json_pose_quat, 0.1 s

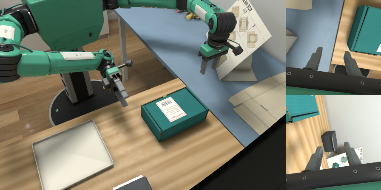R 634 -34 949, 97 -13 -20, 20 -2 98, 50. L 713 332 973, 0 -1 -100, -12 -99 1, 50. Base. Camera 1118 -309 1585, -54 40 -74, 59 81 1
{"right": {"position": [0.634, -0.034, 0.949], "rotation": [0.476, 0.583, 0.511, 0.415], "gripper": 0.050}, "left": {"position": [0.713, 0.332, 0.973], "rotation": [0.003, 0.998, -0.061, 0.001], "gripper": 0.050}, "base": [0.000, 0.000, 0.000]}

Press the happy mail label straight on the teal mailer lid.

{"right": {"rotation": [0.476, 0.583, 0.510, 0.416]}, "left": {"position": [0.714, 0.336, 0.973], "rotation": [0.000, 0.998, -0.061, 0.000]}}
